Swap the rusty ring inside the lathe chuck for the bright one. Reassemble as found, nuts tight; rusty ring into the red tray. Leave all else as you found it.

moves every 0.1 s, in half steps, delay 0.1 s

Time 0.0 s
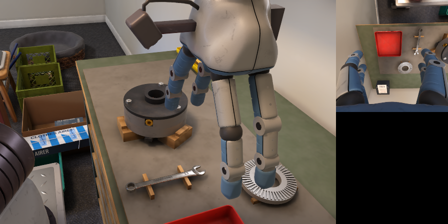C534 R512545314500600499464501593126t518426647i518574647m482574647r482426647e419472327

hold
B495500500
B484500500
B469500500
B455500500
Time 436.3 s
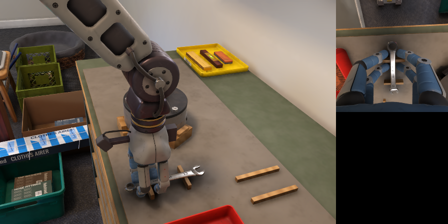C534 R492608352500600500465500594020t518483646i518519646m482519646r482484646e430479326

Rt500498501
R500490500t500495500i500503500m500503500r500496500
R500478500t500492500i500507500m500507500r500492500
R498454500t500490500i500510500m500510500r500489500
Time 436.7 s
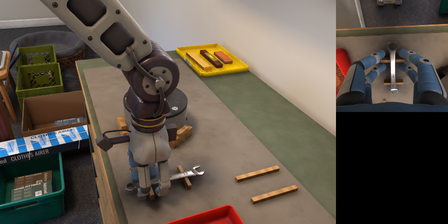C534 R492607352500600500465500594030t518477647i518523647m482523647r482478647e430478326

R498428499t500489500i500512500m500511500r500488500
R493404498t500489500i500512500m500512500r500488500
R485392495t500489500i500512500m500512500r500488500
R478394493t500489500i500512500m500512500r500488500
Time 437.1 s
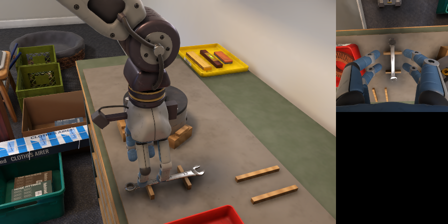C534 R491592351500600500466500594055t518464647i518535647m482535647r482465647e420475322

R475406490t500491500i500509500m500509500r500491500
R477428491
R484454494
R491478496
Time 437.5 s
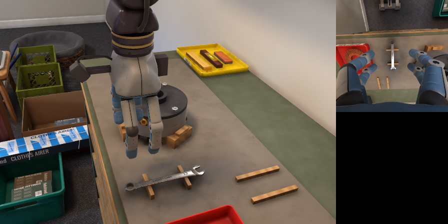C534 R486572350501600500466500594078t518453647i518546647m482547647r482453647e406472316

R496492499500502500500
hold
hold
hold
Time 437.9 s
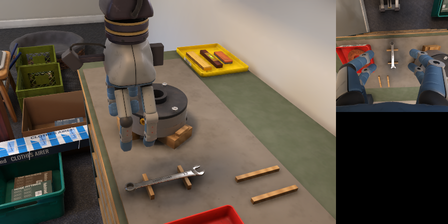C534 R485569349501600500466500594079t518452647i518547647m482547647r482453647e404471315

hold
hold
hold
hold
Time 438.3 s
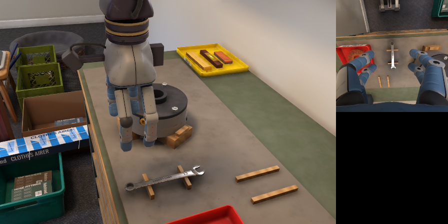C534 R485569349500600500466500594079t518452647i518547647m482547647r482453647e404471315

hold
hold
hold
hold
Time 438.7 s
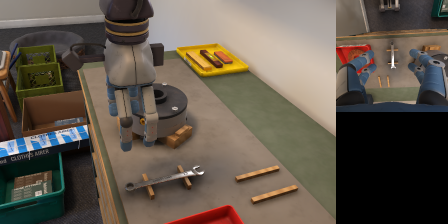C534 R485569349500600500466500594079t518452647i518547647m482547647r482453647e404471315

done
